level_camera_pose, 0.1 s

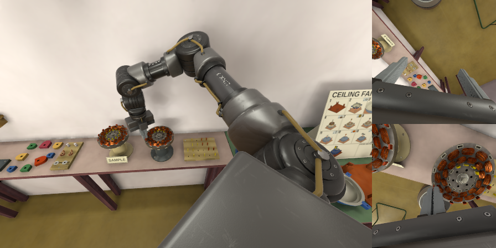R -198 506 459, 0 100 0, 83 0 56, 2. L -554 195 110, 0 100 0, -69 0 -72, 110. Base. Head -46 43. Camera 693, 0 68 73, 100 0 0
R450626365500600500583500556002 L361549277500600500431500428110 B500500500 E500500

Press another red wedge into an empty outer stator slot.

R450627365500600500583500556003 L362549277
